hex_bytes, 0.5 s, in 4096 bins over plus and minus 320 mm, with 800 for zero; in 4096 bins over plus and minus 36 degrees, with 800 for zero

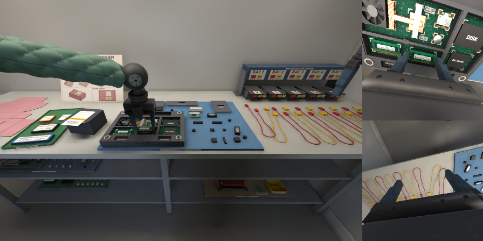R 509 154 377, 0 100 0, -100 0 0, 110. L -156 345 468, 0 100 0, 100 0 0, 67. Head 0 33. Camera 1256, 0 56 83, 100 0 0

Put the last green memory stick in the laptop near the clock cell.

8008047FE80080080100080280080D8008008016D4800800
